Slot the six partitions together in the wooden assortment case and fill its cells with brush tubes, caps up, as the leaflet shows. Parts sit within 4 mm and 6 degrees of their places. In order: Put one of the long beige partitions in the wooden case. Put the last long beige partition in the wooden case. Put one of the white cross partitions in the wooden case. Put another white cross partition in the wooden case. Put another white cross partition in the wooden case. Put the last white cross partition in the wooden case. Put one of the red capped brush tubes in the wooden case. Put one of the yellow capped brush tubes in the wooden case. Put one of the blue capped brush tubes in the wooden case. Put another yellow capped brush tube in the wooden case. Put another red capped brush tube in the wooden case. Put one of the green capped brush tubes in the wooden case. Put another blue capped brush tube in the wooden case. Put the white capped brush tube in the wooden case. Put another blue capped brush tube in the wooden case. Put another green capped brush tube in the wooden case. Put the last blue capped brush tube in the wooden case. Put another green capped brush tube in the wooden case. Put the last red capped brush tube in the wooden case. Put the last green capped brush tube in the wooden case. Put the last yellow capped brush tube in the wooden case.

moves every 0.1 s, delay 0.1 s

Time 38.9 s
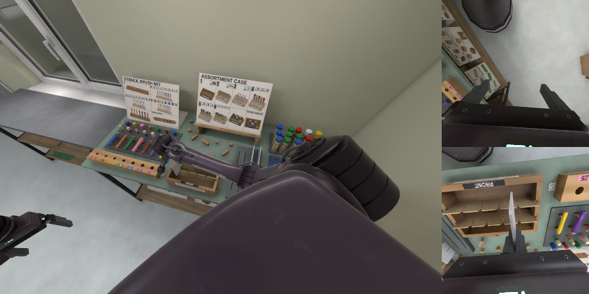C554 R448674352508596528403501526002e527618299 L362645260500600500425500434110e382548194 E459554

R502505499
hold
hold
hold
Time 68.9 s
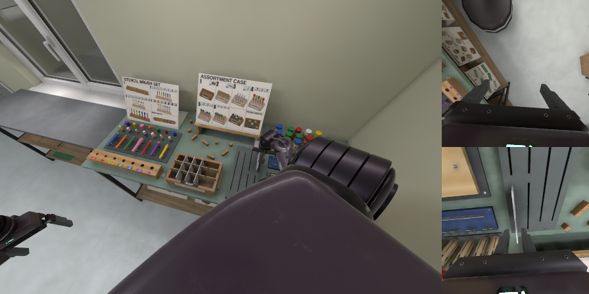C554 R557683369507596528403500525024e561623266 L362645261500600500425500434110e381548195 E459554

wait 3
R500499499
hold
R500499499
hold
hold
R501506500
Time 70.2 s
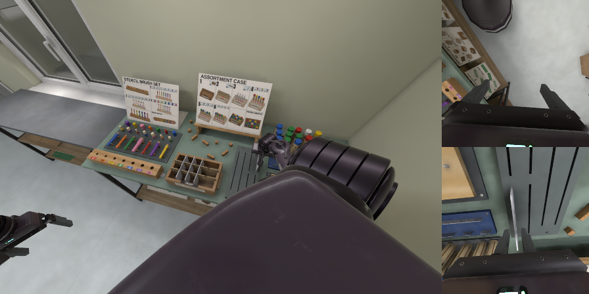C554 R557690369507596528403500525024e565622267 L361645261500600500425500434110e381548195 E459554

R500523500501499500500
R500516500
R500508499
R500503499
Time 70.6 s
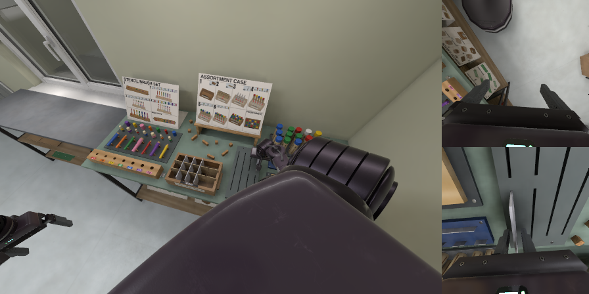C554 R557699369507595529403500524024e568620269 L361645261500600500425500434110e381548194 E459554

hold
hold
R500499499500500500476
hold
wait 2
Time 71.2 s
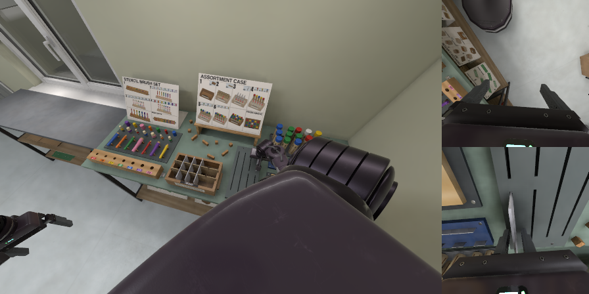C554 R557699369507595529403500524022e568620269 L361645261500600500425500434110e381548194 E459554

hold
hold
hold
hold
R501492500
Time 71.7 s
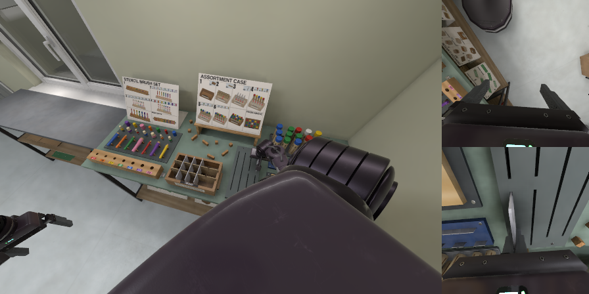C554 R557699369507595529403500524003e568620269 L361645261500600500425500434110e381548194 E459554

R501482500
R501469499
R500459499
R495455498
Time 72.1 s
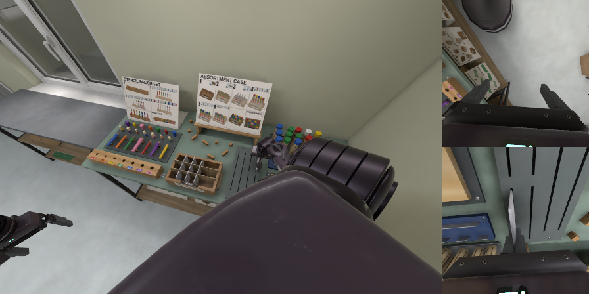C554 R557692369507595529403500524002e567621267 L361645260500600500425500434110e381548194 E459554

R489457496
R476467491
R463479486
R455490484
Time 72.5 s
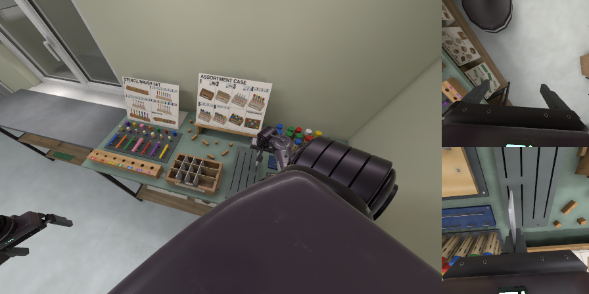C554 R548673366507595529403500524002e556624263 L361645261500600500425500434110e381548195 E459554

R452496483
R452499483
R452500482500500501500
R451500482
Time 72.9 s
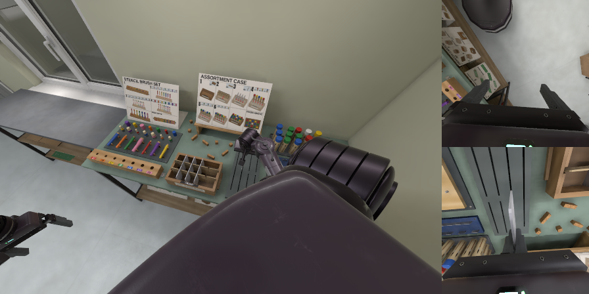C554 R530671360508595529403501525002e562622263 L362645261500600500425500434110e381548195 E459554

R451500482
R451500483
R452500482
R452501482
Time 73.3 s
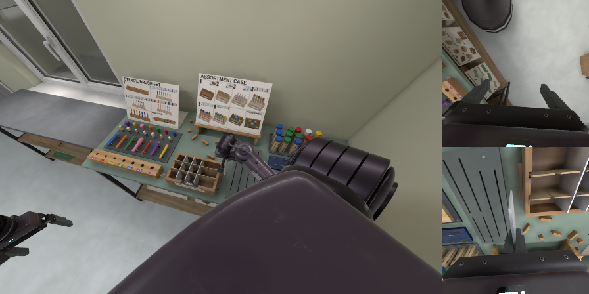C554 R508672352508595529403500525002e567621271 L362645261500600500425500434110e381548195 E459554

R454503483
R462506486
R471508490
R484508494
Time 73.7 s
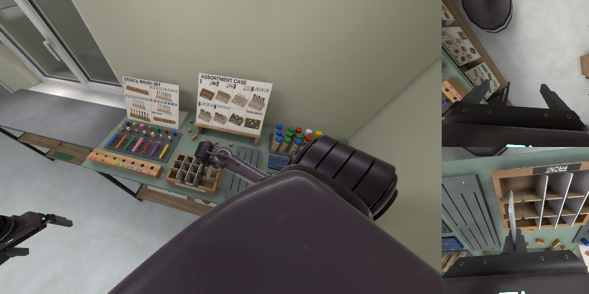C554 R486674344508595529403500525002e561622285 L362645260500600500425500434110e381548194 E459554

R494507497
hold
R501501499500501500500
hold
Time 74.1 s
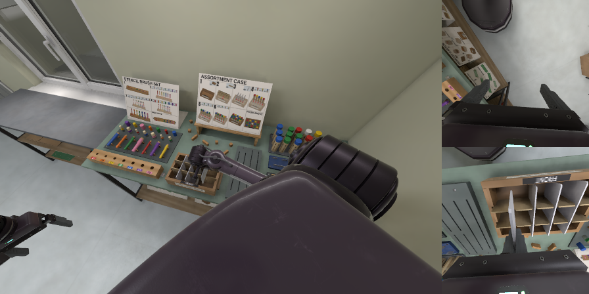C554 R483676343507595529403500525002e560622286 L362645260500600500425500434110e381548194 E459554

hold
R502504500
R502509500
R502512499
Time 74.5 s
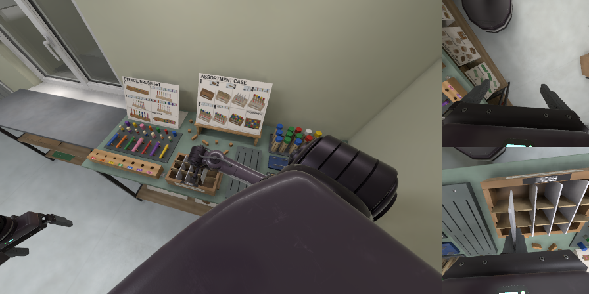C554 R483678343508595529403500526002e560622286 L362645260500600500425500434110e381548194 E459554

R501513499
R501513500
R501513500
R501513500
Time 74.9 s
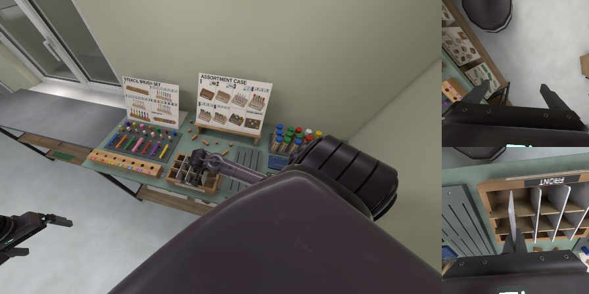C554 R483683343508595529403500526002e560621287 L362645260500600500425500434110e381548194 E459554

R502514500e497499506
R501515499e497499507
R501517499e496500506
R501517500e496500505
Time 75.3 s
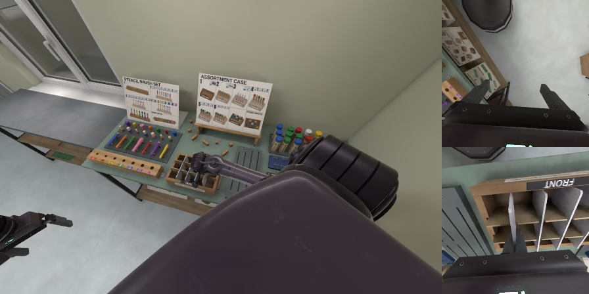C554 R483691343508595529403500526002e560621290 L362645260500600500425500434110e381548194 E459554

R501517499e496500505
R502514499e496500504
R502511500e496500503
R501505500e496500502
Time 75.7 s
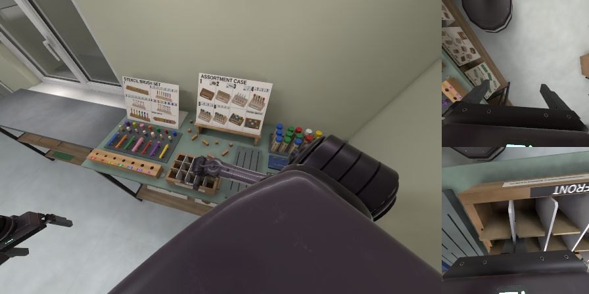C554 R483697342508595529403500526002e559620292 L362645260500600500425500434110e381548194 E459554

hold
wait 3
R501500500500500500522
hold
hold
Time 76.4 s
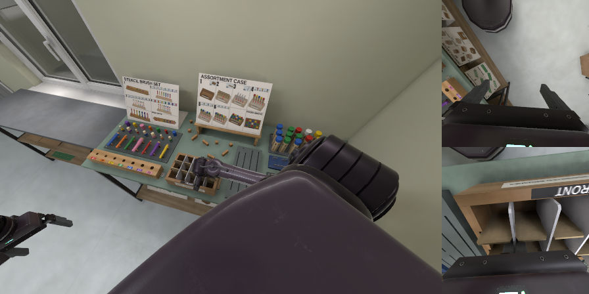C554 R483699343508595529403500526002e559621292 L362645260500600500425500434110e381548194 E459554

hold
hold
hold
hold
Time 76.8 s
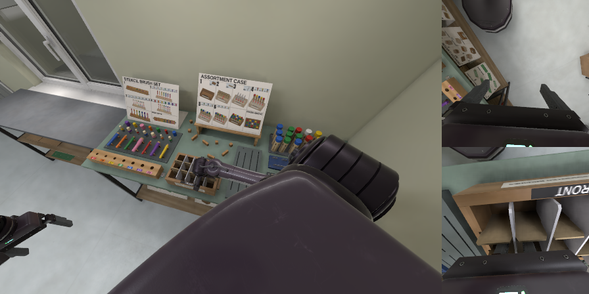C554 R483699343508595529403500526024e559621292 L362645260500600500425500434110e381548194 E459554

R501494499
R501486499
R501476500
R501470500
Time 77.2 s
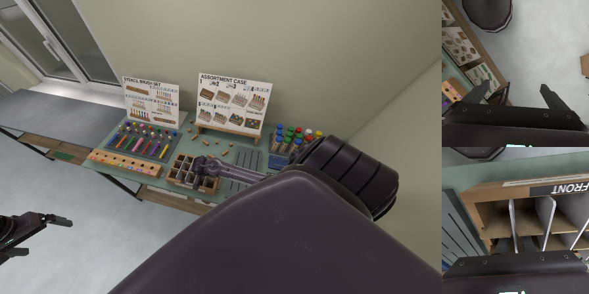C554 R483695343508595529403500526024e559621291 L362645260500600500425500434110e381548194 E459554

R502471499
R502475500
R501483500
R500491500
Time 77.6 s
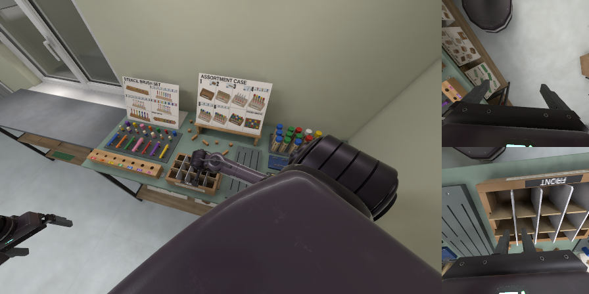C554 R483682343508595529403500526024e560621287 L362645260500600500425500434110e381548194 E459554

hold
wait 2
R502499500
hold
B498496500
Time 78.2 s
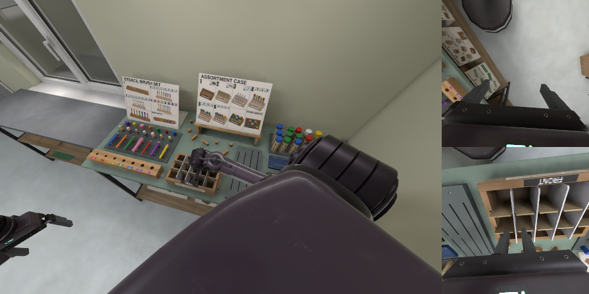C554 R483681343508595529403500526024e560621287 L362645260500600500425500434110e381548194 E459554

B492486500
B485473501
B479462502
B475456502
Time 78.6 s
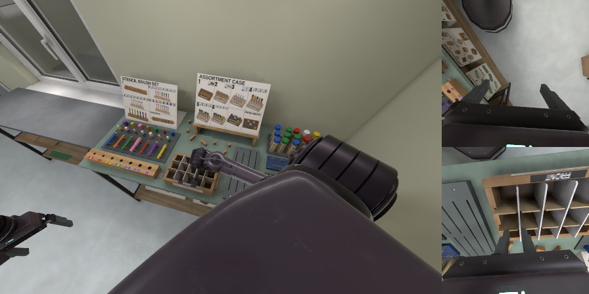C554 R485681343508595529403501526024e567621288 L364646261501600500425501434110e387548195 E459554

B475455501
B478460501
B484470501
B491484501
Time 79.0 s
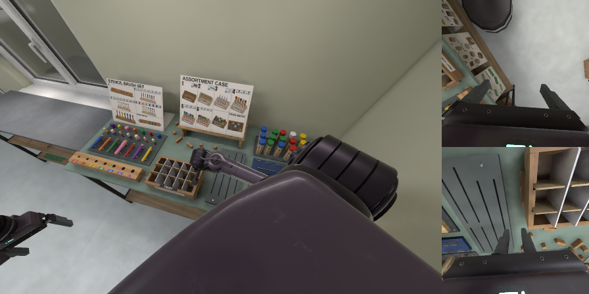C554 R482681343507595529403500526024e558621287 L361644260500600500425500434110e378548194 E459554

hold
hold
R499499497500500500500
hold
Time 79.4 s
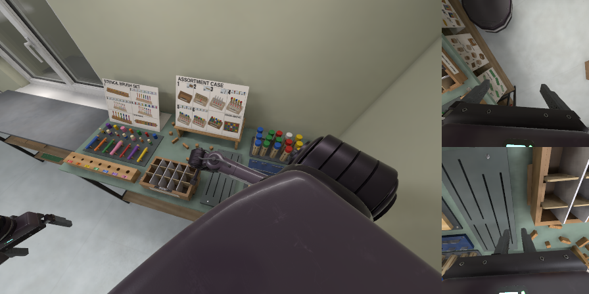C554 R483681343508595529403500526024e561621287 L361645260501600500425500434110e382548195 E459554

hold
hold
hold
hold
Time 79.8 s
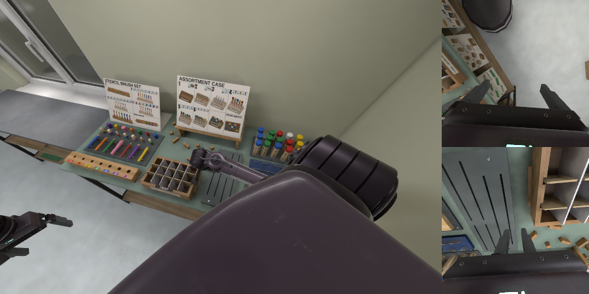C554 R483681343507595529403500526024e560621287 L362644260500600500425500434110e380548194 E459554

hold
hold
R503491500500500500518
R508482501
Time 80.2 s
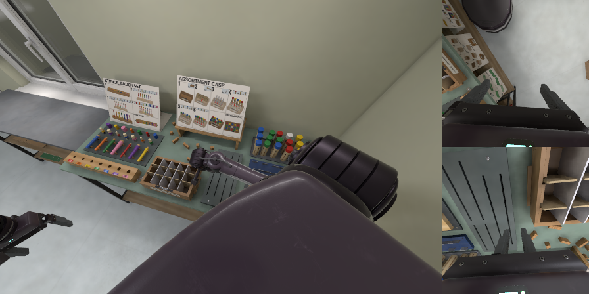C554 R483681343508595529403500526024e561621287 L362645260500600500425500434110e381548194 E459554

R519475505
R530472510
R541477514
R548485517501500500500
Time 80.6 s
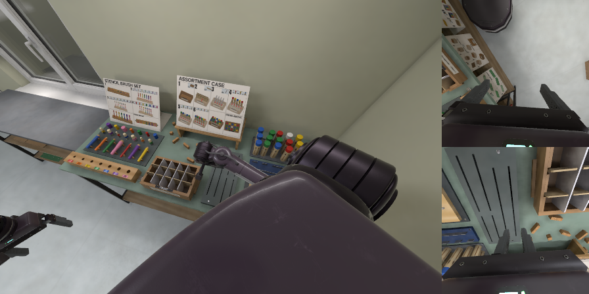C554 R493670346507596529403500525024e564622277 L362645260500600500425500434110e381548194 E459554

R552491519502500499500
R553495519504500498500
R553498519505500499500
R553499520505501499500
